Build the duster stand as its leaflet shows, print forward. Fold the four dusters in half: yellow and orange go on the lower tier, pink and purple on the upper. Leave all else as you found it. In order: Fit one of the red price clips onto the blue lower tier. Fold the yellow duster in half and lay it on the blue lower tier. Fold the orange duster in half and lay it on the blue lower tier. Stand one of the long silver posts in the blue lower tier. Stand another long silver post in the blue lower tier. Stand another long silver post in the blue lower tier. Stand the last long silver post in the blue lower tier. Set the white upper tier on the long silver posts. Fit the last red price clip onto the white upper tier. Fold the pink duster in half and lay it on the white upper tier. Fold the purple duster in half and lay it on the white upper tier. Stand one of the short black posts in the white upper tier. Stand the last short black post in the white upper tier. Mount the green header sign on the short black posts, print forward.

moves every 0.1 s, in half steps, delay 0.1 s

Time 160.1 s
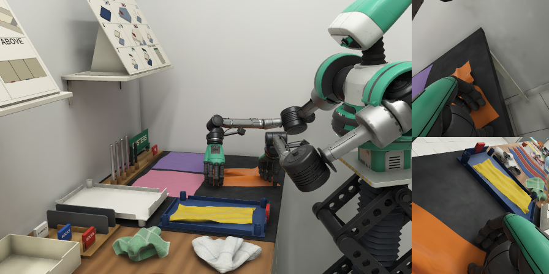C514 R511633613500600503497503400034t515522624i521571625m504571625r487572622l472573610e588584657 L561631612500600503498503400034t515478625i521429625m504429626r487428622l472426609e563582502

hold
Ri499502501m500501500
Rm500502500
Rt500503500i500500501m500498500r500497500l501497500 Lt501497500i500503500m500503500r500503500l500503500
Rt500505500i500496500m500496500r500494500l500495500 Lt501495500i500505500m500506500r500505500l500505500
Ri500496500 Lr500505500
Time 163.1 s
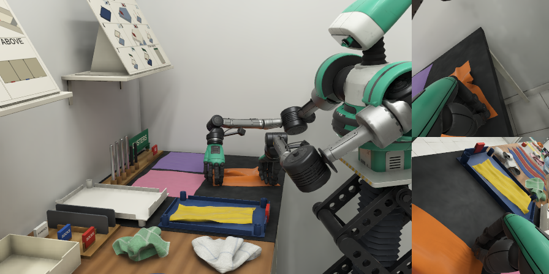C514 R511633612500600502497502400000t515549622i521553626m506549625r487547622l472549610e588584657 L561632611499600503498503400000t513456623i522453625m503455624r487453621l473451609e563582502

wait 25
Rt504527484i498479490m498491495 L500496500t506468482i497519490m502508496
R501504502t503520490i498483493m498493497 L500488500t505472486i497517492m501507497
R501502502t503516492i498485494m499494497 L499486502t505480491i498511495m502503498r500497500l499498501
R499500504t503513494i499487495m500495498 Lt503492497i499504498m501499499r500496500l500497501
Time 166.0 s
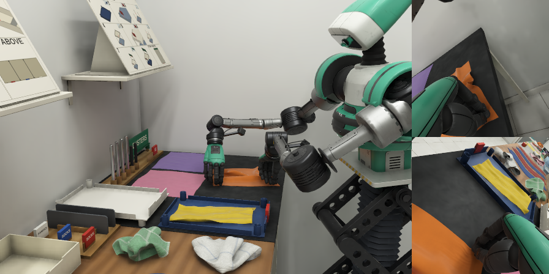C514 R512633612500600503497503400000t514549622i521553626m504549625r487547622l472549610e588584657 L562631611499600503498503400000t513455623i521452625m503454625r487453621l473451609e563582502

R498496501t503512495i501487495m500496498 L500494500t502506501i500492501m500491501r500489501l500492500
R498494501t503510496i501488495 L498494499498500499500t502501500i501494501m500495500r500496500l500496500
R500490500t502509496i499489496 Lt501506501i500492501m500491501r500493500l500494500
R500490500t502508497m501497499 L500496500t501502500i500498500m501497500r500499500l500497500
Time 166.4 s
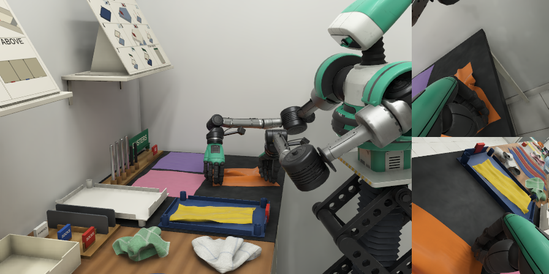C514 R511632613500600503497503400000t514547622i522553626m504549625r487547622l472549610e588584657 L561629611500600503498503400000t514459624i521447626m503448625r487445622l473445609e563581502

R500490500i498491497 Lt500507500i500494499m501492500r500493500l500494500
R501490498t502508497 L500498500498500499500t500502500i500499499m500498500r500499500l500498500
R501490498t501503499i500493498m500499499r500504500l500504500 Lt500507500i500494500m500494500r500494500l500494500
R500492500t500498501i500496499m499501500 Lt500503500i500498500m500498500r500498500l500497500
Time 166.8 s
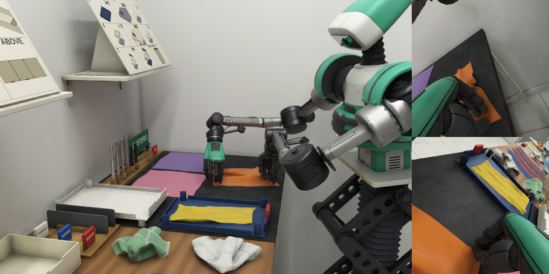C514 R511630613500600503497503400000t515547623i521553626m505549625r487547622l472549610e588584658 L561629611500600502498502400008t515465624i521441625m504441625r487441622l472439609e563581502

R502492501t500498500i500496499 Lt500508500i500493500m500493500r500492500l500492500
R502494501t500498500m499501500 Lt500502500i500498500m500498500r500498500l500498500
R500496500i500497499 Lt500506500i500493500m500493500r500494500l500494500
R500496500t500501500i500497499m500501500 L500498500498500499500t501510500i500490500m500490500r500490500l500490500
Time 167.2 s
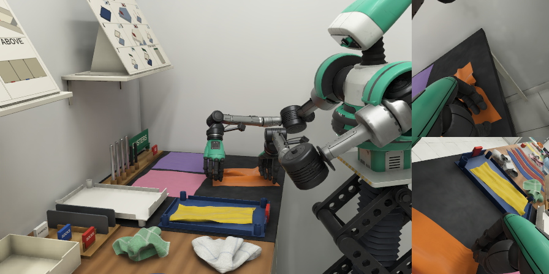C514 R511628613500600503497503400000t514544623i521553626m503549625r487551622l472553610e588583658 L561629611500600502498502400020t514471624i521436625m504436625r487435622l473433609e562581502

R500498500t501502499 Lt500513500i500487500m500487500r500489500l500487500
Rt501502499 Lt500510500r500491500
Lt500505500
hold
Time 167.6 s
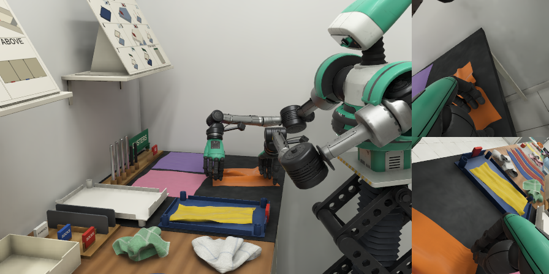C514 R511628613500600503497503400000t514543623i522551626m503550625r487551622l472553610e588583658 L561628611500600501498501400044t515482624i521424625m504424625r487424622l473421610e562580503

Rm500499499
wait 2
Rm501499500
hold
Rt500502499
Rt500501499i501500500 Lm500501500
R501500502t500499500i501505502m500502500r500502500l500502500 L501500502
R502500507498500499500t500496500i501505500m500503500r500503500l500503500 L501500504t500498500i500502500m500502500r500501500l500502500
R501500511t500489501i500511501m500508500r500508499l500510500 L500500506t500493499m500501500
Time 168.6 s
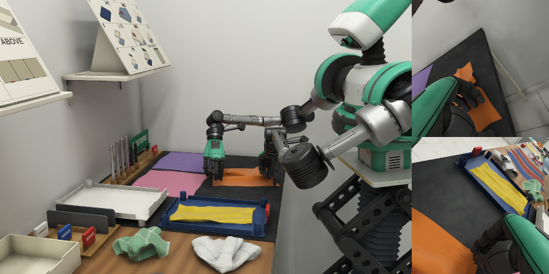C514 R511628613500600503497503400000t514542623i522552626m504550625r487551622l472554610e588583658 L561628612500600501498501400046t515484624i521422625m504423625r487422622l473420609e562580503

R501502513498500499500t500494501i499504500m500505500r500504500l500504500 L498500508t500498500m500501500r500502500l500501500
R501502511498500499500t500492501i499507500m500508500r500508500l500506499 L498500508t500495500i500502500m500501500l500501500
R502502507498500501500t500490500i499509499m500511500r500510500l500509500 Lt500502500i500501500
R501500504t501486500i500515499m500515500r500515500l500511500 L499498502
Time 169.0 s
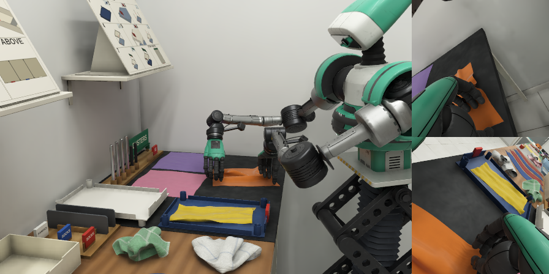C514 R512629615500600501497501400009t514534624i522559626m504557625r487558622l472560609e588583659 L561629613500600501498501400040t515480624i521425625m504424625r487424622l473422609e562580505

Rt501487500i500513499m500514500r500513500l500512500
Ri500508500r500509500l500510500
hold
Rt500499500
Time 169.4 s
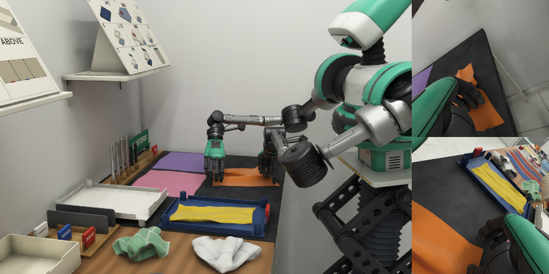C514 R512629616500600501497501400040t515519624i522575625m504574625r487574622l472575609e589583659 L561628613500600501498501400042t515482624i521425625m504425625r487424622l473422609e562580505

hold
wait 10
R501502496 L502502501
R500506494 L502506501
R498512493 L500510500
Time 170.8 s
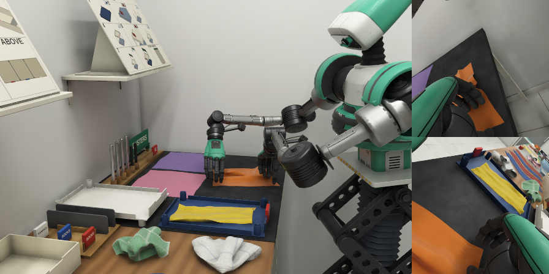C514 R512629615500600501497501400042t515518624i522576626m504575625r487576622l472578610e589583659 L561629613500600501498501400042t515482624i521425625m504425625r487424622l473422609e562580505

R497516495 L501514498
R499518498 L501516498
R500520500 L500516500
R500516500 L500512500
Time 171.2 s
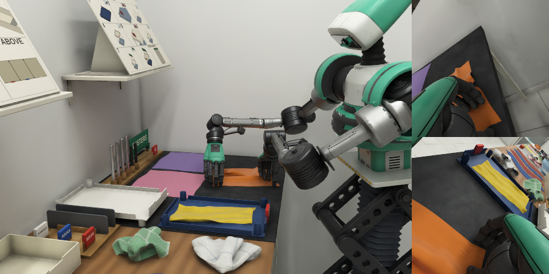C514 R511632614500600501497501400042t515518624i522576626m504575625r487576622l472578610e588584658 L561631613500600501498501400041t515482624i521426625m504425625r487424622l473422609e563581505

R502514501 L501512498
R501514502501500498500i499500500 L500512500500498500500
Lt501499501i500499501m500499501
Rt501501501
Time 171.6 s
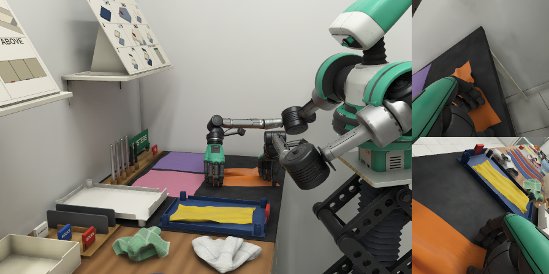C514 R511633614500600500497500400042t514518624i521575625m504575625r487576622l472578610e588584657 L561631613500600502499502400041t514482624i521426625m504426625r487424622l473422609e563582505

Li500498501
R499514502t501503500i500498500m500498500r500497500l500499500 Lt501497500i500503500m500502500r500503500l500502500
Rt501505500i500496500m500495500r500495500l500496500 Lt501494500i500506500m500505500r500505500l500504500
Rr500495500 Li500507500m500505500r500505500l500504500
Ri500495500m500495500r500495500l500496500 L499514498m500505500r500505500l500504500
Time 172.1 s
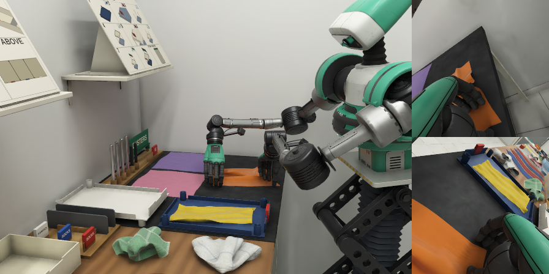C514 R511633614500600500497500400041t514518624i521575625m504573625r487573622l472576610e588584657 L561631614500600502499502400040t514482625i521427626m504427625r487427622l473424609e563582505

Rt501501500m500496500r500495500l500496500 Lt501493499i500503499m500505500r500505500l500504500
Rm500496500r500495500l501495500 Lt501492499m500505500r500505500l500504500
Ri500494500m500495500r500495500l501495500 Lm500505500r500505500l500505500
Rr500495500l500495500 Li500502500m500505500r500505500l500505500
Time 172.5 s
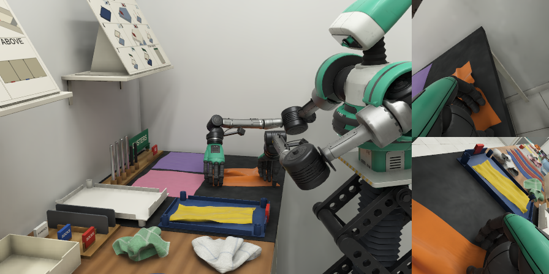C514 R511633614500600500497500400038t515517625i521574626m504567625r487567622l472571610e588584657 L561631613500600502499502400036t514481625i521427626m504434625r487433622l473429609e563582505

Ri500494500m500495500r500495500l500495500 Lt501493500i500501500m500503500r500505500l500505500
Ri500493499m500495500r500495500l500495500 Lm500501500r500505500l500505500
Rm500495500r500495500l500494500 Lt501492500r500506500l500506500
Ri500492499m500495500r500495500l500494500 Lt501491500r500506500l500506500
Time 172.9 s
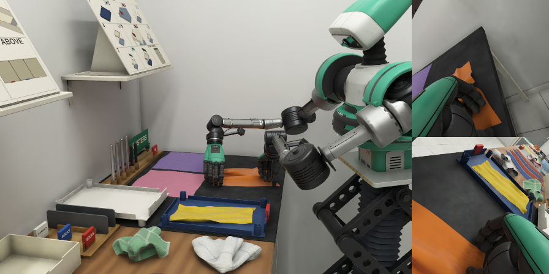C514 R511633614500600500497500400035t515517625i521573626m504561625r487561622l472564610e588584657 L561631613500600502499502400033t514480625i521429626m504434626r487439622l473436609e563582505

Ri500493500m500495500r500494500l500494500 Lt501491499r500506500l500506500
Rm500495500r500494500l500494500 Lt501489499r500506500l500506500
Ri499492499m500495500r500494500l500494500 Lt501489499r500506500l500506500
Rt500501500i499491499m500495500r500494500l500494500 Lr501506500l500506500
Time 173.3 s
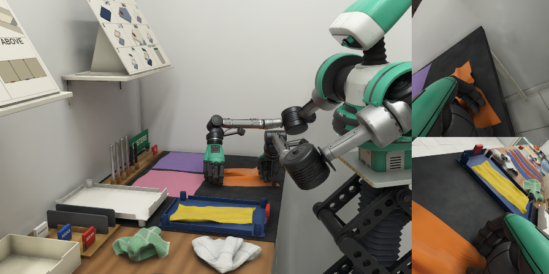C514 R511633613500600499497499400031t515518625i522571626m504555625r487554622l472557610e588585657 L561631613500600501499501400032t514478625i521429626m504434626r487447622l472443610e563582505

Rm500495500r501495500l501494499 Lt501488499l500506500
Ri500491499m500495500 Lt501487499
Ri500490499m500496500 Lt501487499
Ri500490499 Lt501486499
